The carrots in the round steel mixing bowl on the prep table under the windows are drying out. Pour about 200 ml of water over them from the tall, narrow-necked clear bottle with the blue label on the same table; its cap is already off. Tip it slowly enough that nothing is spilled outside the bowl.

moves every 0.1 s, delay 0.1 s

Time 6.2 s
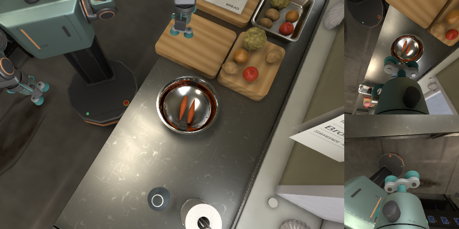C573 R392679322510599506474508404040e322623356 L509667371499600491597499477040e446617409

hold
L502501497500502499500
L504503493499506498500e499501496
L507507485498512495500e496502491
L510511477498519492500e495506481
L511515471498524490500e495510470
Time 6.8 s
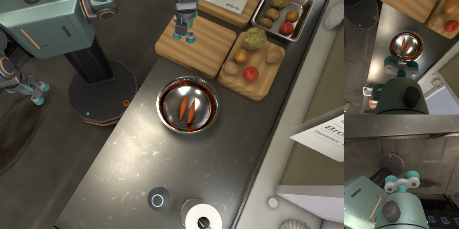C573 R392679322510599506474508404040e322623356 L511669367501599489594495468040e445617407

L511518466498527489500e494514463
L508519464498529487500
L505519463498529487500
L501519463498529486500
L498519464499529486500
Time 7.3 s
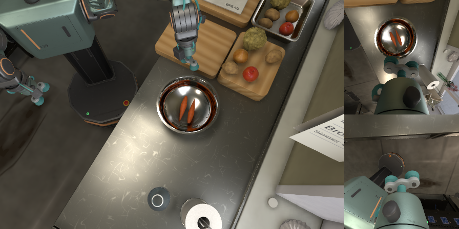C573 R392679322510599506474508404040e322623356 L516680347516597481559475423040e442625388

L495519464500528485500
L492520463500528485500
L490521463500528484500
L488521465500526484500e475524474
L491514476500518488500e483512488
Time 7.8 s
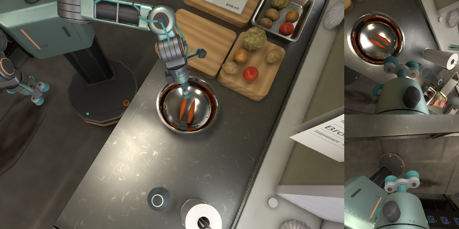C573 R392679322510599506474508404040e322623356 L513691326529591469502467406040e431635373

L496505491500507495500e495490510
L500500500500501499500e504478523
Le508477526
L500500502e510478527
Le512480527
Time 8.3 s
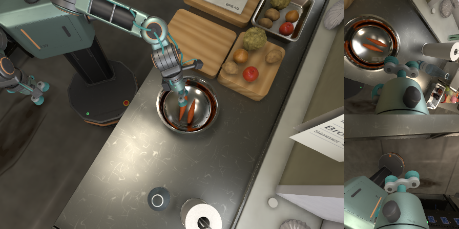C573 R393679322510599506474508404040e322623356 L511694322531588465489467406040e429632377

Le514483527
L499500500e517485526
Le519487526
Le521489525
L499500501501500500500e523492524
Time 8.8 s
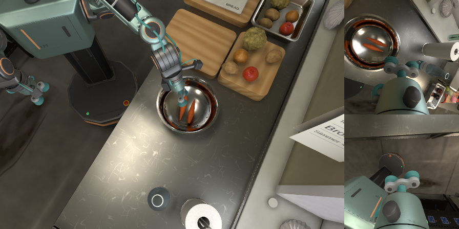C573 R392679322510599506474508404040e322623356 L511694322531588465489467406040e438622392

L497502495501504498500e519496516
L491511480501514490500e503503495
L485520467502523483500
L480523463502526481500
L479522464502525480500
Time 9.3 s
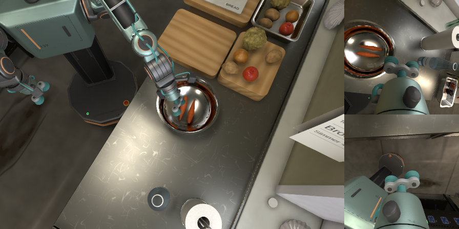C573 R393679322510599506474508404040e322623356 L508698315536584460467471410040e443622394

L480522467503524479500
L480522468503524479500
L479522468502523478500
L478522469502522478500e487517478
L478522470503521477500e499514483
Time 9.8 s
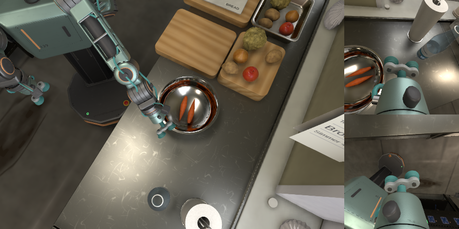C573 R393679322510599506474508404040e322623356 L496711296545571445424498435040e430632377

L479521472503520475500e503516483
L480521473503519475500e502518482
L481521474503518475500e503521481
L481521474503518473500e504523480
L481521476502516472500e505525479
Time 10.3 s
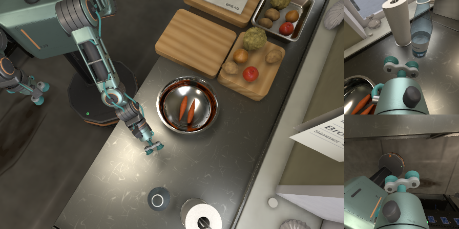C573 R392679322510599506474508404040e322623356 L484724279550550429415544472040e431641367

L483520478502515472500e505528479
L485521480502514472500e505530480
L488520481502512471500e501533480
L490519482502511470500e501536480
L491519483501510470500e502537482
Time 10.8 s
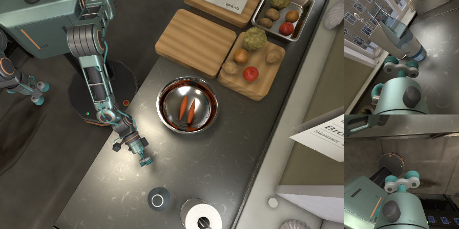C573 R392679322510599506474508404040e322623356 L477734268551529419442581493040e433657356

L493518486500508470500e503538484
L496517489500506473500e500537486
L498514491500505477500e501531490
L499509494500504483500e504521494
L500505498500502489500e503514496
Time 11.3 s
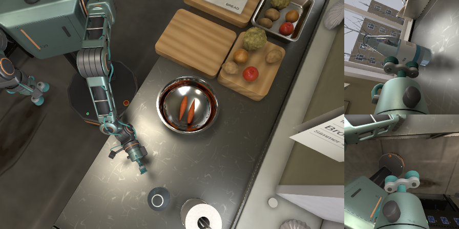C573 R392679322510599506474508404040e322623356 L473745260546503411493600500040e434676348

L500503500
L500501500
hold
hold
L504501498500500500460
L508503495
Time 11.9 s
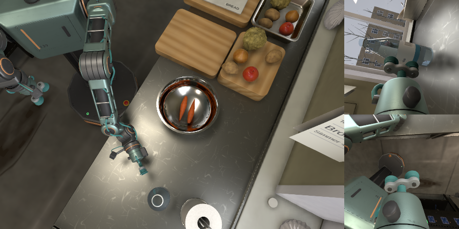C573 R392679322510599506474508404040e322623356 L474746260545500411500600500040e435680347

L512506489
L515506484
L515504482
L512502482
L509501484
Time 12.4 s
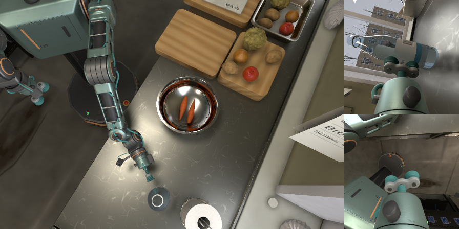C573 R392679322510599506474508404040e322623356 L481748252545500411500600500000e437686346

L507501487
L506501489
L505501489
L505502490
L505502491
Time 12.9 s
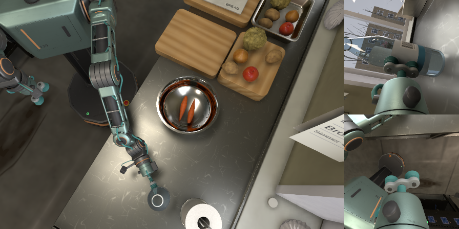C573 R392679322510599506474508404040e322623356 L484749245545500411500600500000e439694345

L503503495
hold
hold
hold
hold
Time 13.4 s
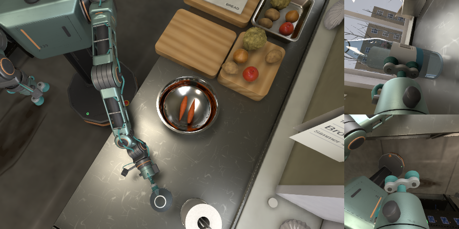C573 R392679322510599506474508404040e322623356 L485750243545500411500600500000e440697345

hold
L499500503
L497500506
L494499511
L493497515
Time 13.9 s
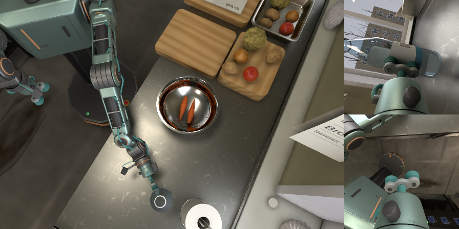C573 R392679322510599506474508404040e322623356 L485750245545500411500600500000e439695345

L497496513
L501496507
L505499497
L507501488
L508503483
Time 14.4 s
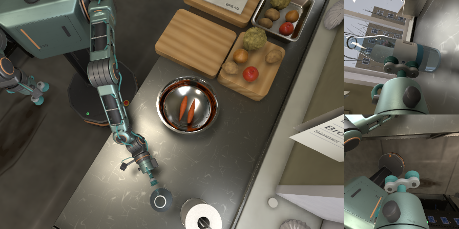C573 R392679322510599506474508404040e322623356 L485748248545500411500600500000e438690346

L508504484
L505502491
hold
hold
hold
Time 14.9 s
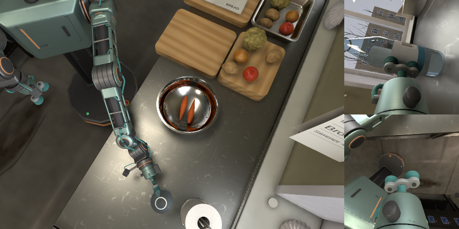C573 R392679322510599506474508404040e322623356 L487749243545500411500600500000e440698345

L501498500
L501492500
L500483503500499500500
L497473508498499501500
L494466517497497504500
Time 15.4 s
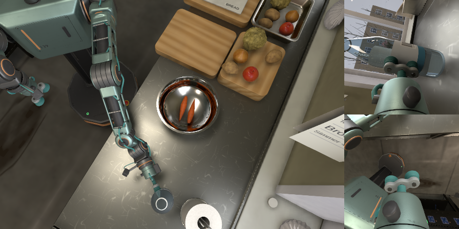C573 R393680321510599506474508404040e322623356 L487745244546502411500600502000e440693345

L493465524497494506500
L491470528496492510500e500458510
L491477530495491513500e503462512
L491482531494490514500e505470511
L490486531494490513500
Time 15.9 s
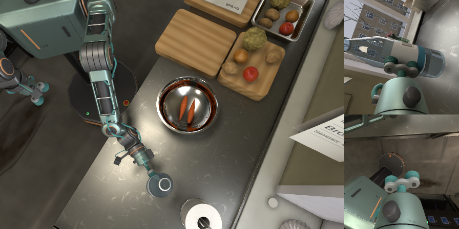C573 R392679322510599506474508404040e322623356 L483732256555507417484599498000e438671350

L490488531494491513500
L490490532493492514500
L491492532492492514500
L491493532491491513500
L491494533491492513500
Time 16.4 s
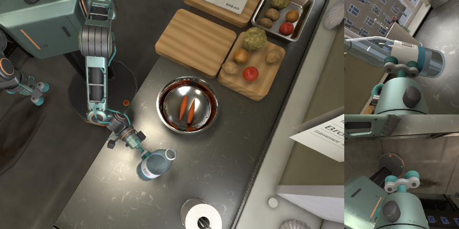C573 R392679322510599506474508404040e322623356 L478727274566516426460590484000e441658356

L490495533491493514500e508489508
L490496533490493514500e503489508
L491497533490494514500e488486508
L491498534490495514500e478482509
L491498534489495514500e480484509
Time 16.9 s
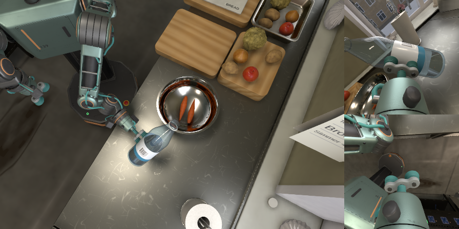C573 R393679322510599506474508404040e322623356 L472726292569524432441573466000e441650361

L491499532490496513500e479486509
L492500529491497512500e482488508
L494500524492498511500e491492506
L495500518493499509500e496495505
L497499512494499506500e498498502
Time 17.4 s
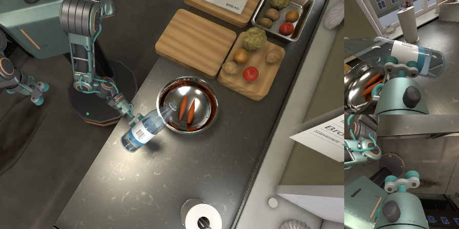C573 R392679322510599506474508404040e322623356 L467726309566531432428550452000e433642366

L498498508496499503500
L499499504
L499499502498500501500
hold
L501498500498499500500
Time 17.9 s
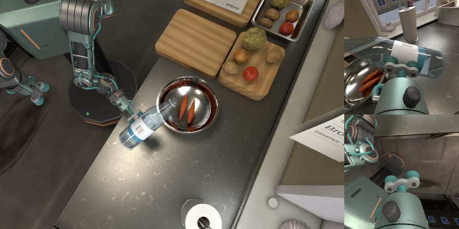C573 R392679322510599506474508404040e322623355 L466727312565532431426544450000e433641367

hold
L500499500498500500500
hold
hold
L500498501
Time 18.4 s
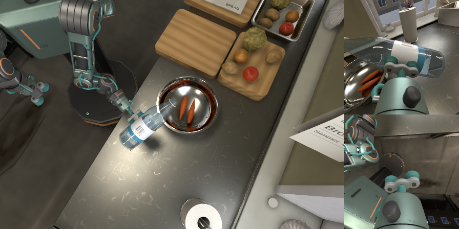C573 R392679322510599506474508404040e322623355 L466727312566531431426544449000e432641367

hold
L500498501
L500498501
hold
hold
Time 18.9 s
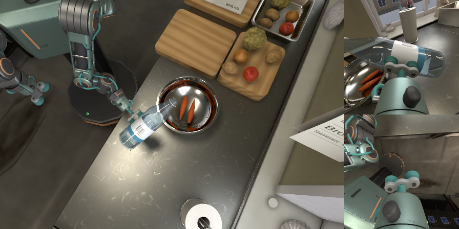C573 R392679322510599506474508404040e322623356 L466726312566531431426544449000e432641367

L501498501496500503500
L501498502494500506500
L502499502493500509500
L503499502492500511500
L504498503491499512500
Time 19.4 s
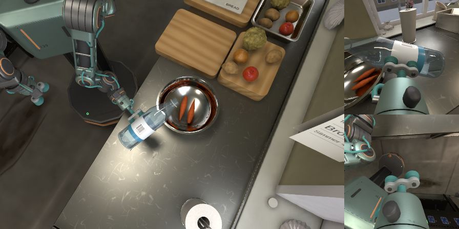C573 R392679322510599506474508404040e322623355 L466726313562533429422532447000e435640368

L503498503490499512500
L502498502491500510500
L502499501493500508500
L501499501495500506500
L500498501496500504500
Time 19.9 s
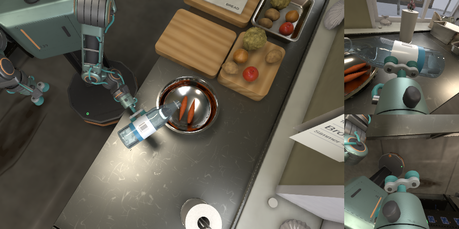C573 R392679322510599506474508404040e322623355 L468726314556534424418509443000e443638372

L500498500497500503500
L500498500497499503500
L500498500497499502500
L500499500498500501500
L500499500499500501500
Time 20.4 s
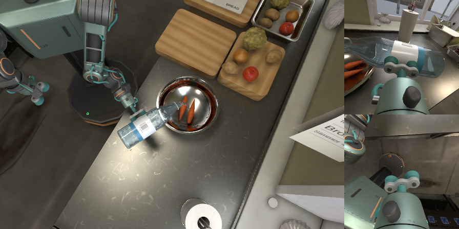C573 R392679322510599506474508404040e322623355 L468726314554534423418501443000e446638373

hold
hold
hold
L500499501498500500500
hold
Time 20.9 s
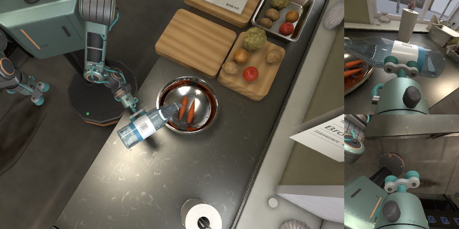C573 R392679322510599506474508404040e322623355 L468726314553534423418500443000e447638373

hold
L500498500499499501500
hold
hold
L500498500499500500500
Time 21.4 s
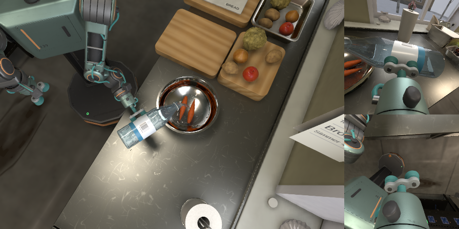C573 R392679322510599506474508404040e322623355 L468726314553534423418499443000e447638373

hold
hold
hold
L500499501498500500500
hold
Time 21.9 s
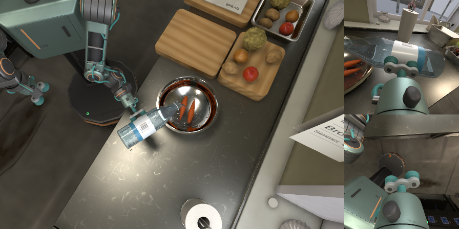C573 R392679322510599506474508404040e322623355 L468726314553534422418498443000e447637374

hold
L500499500500499500500
hold
hold
hold
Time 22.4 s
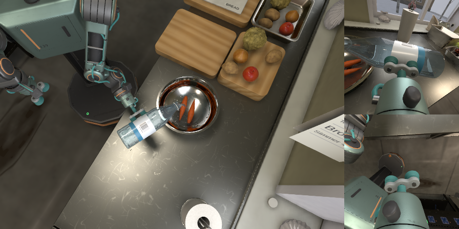C573 R392679322510599506474508404040e322623355 L468726314553534422418498443000e447638373

hold
hold
hold
hold
hold
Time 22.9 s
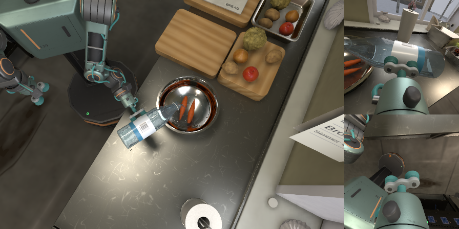C573 R392679322510599506474508404040e322623355 L468726314553534422418498443000e447638373

hold
hold
hold
hold
L500498500501500497500
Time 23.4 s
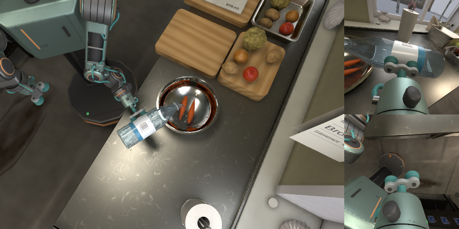C573 R392679322510599506474508404040e322623355 L468726314553534422418498443000e447638373

L500498500503500494500
L500499500505499491500
L500499500507499488500
L500499500508500486500e487503493
L500499500509500486500
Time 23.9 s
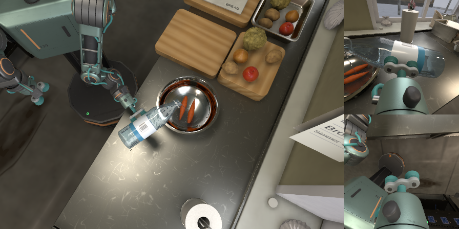C573 R392679322510599506474508404040e322623356 L468726314558534425419514443000e442638371

L500499500509499486500
L501498499509499485500
L502497489509500485500
L505497478508501486500
L508498471508501487500
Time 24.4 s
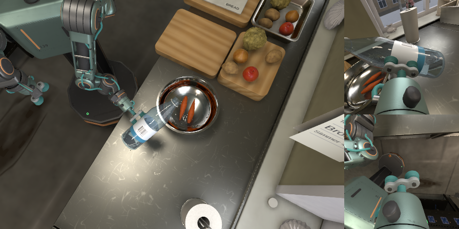C573 R392679322510599506474508404040e322623356 L469726310567530432429550451000e434641367

L509497467508502486500
L508498466508504486500
L508497466508505486500
L508498467507505486500
L509499467507506486500
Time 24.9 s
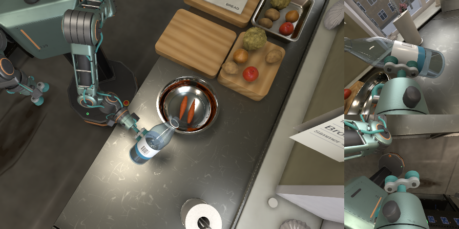C573 R392679322510599506474508404040e322623356 L474725292571523433444575466000e432648362

L509499467507507486500
L509500466506508485500
L508501467505508485500
L508502468505508486500e503518490
L508503468504509486500e512519491
